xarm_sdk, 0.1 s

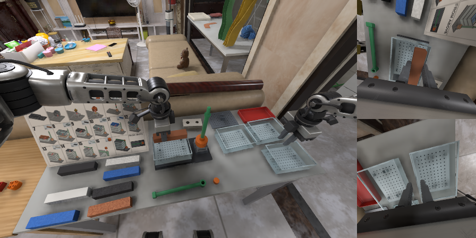R 423 -462 836, 0 0 -100, -99 -12 0, 22. L 427 48 885, 0 0 -100, 99 16 0, 28. Base. Camera 119 -2 1313, 67 -2 -74, -3 -100 0
right.set_servo_cartesian([423.1, -461.9, 836.4, 179.8, 0.0, -83.2])
right.set_gripper_position(167)
left.set_servo_cartesian([427.4, 48.2, 885.0, -179.9, 0.2, 99.1])
left.set_gripper_position(220)
base.move(0.0, 0.0, 0.0)

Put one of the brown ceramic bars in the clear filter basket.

right.set_servo_cartesian([423.0, -461.9, 836.5, 179.9, 0.0, -83.3])
left.set_servo_cartesian([427.4, 48.1, 881.0, -180.0, -0.3, 99.1])
left.set_gripper_position(0)
